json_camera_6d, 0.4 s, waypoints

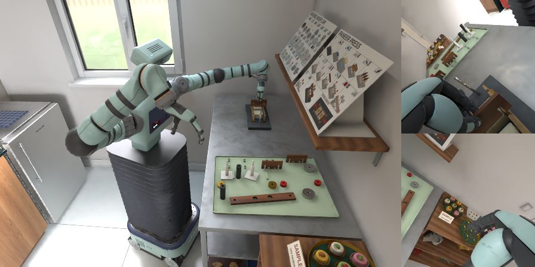R -42 6 764, 4 82 57, 89 23 -39, 81, tips 13 -10 103, 18 89 104, 3 90 105. L 371 -216 1583, 2 82 57, 10 -57 82, 1, tips 13 -31 104, 19 -45 105, 5 -45 105. Base. Camera 874, -4 -82 -57
{"right": {"position": [-0.042, 0.006, 0.764], "rotation": [0.448, -0.522, 0.726, 0.893, 0.229, -0.387], "gripper": 0.081, "thumb": [0.013, -0.010, 0.103], "index": [0.018, 0.089, 0.104], "middle": [0.003, 0.090, 0.105]}, "left": {"position": [0.371, -0.216, 1.583], "rotation": [-0.994, -0.039, 0.098, 0.103, -0.566, 0.818], "gripper": 0.001, "thumb": [0.013, -0.031, 0.104], "index": [0.019, -0.045, 0.105], "middle": [0.005, -0.045, 0.105]}, "base": [0.000, 0.000, 0.000]}

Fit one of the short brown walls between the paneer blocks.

{"right": {"position": [-0.043, 0.006, 0.763], "rotation": [0.448, -0.523, 0.725, 0.893, 0.229, -0.387], "gripper": 0.081, "thumb": [0.013, -0.010, 0.103], "index": [0.018, 0.089, 0.104], "middle": [0.003, 0.090, 0.105]}, "left": {"position": [0.370, -0.212, 1.584], "rotation": [-0.994, -0.038, 0.099, 0.103, -0.569, 0.816], "gripper": 0.000, "thumb": [0.016, -0.049, 0.097], "index": [0.017, -0.034, 0.101], "middle": [0.004, -0.038, 0.101]}, "base": [0.000, 0.000, 0.000]}
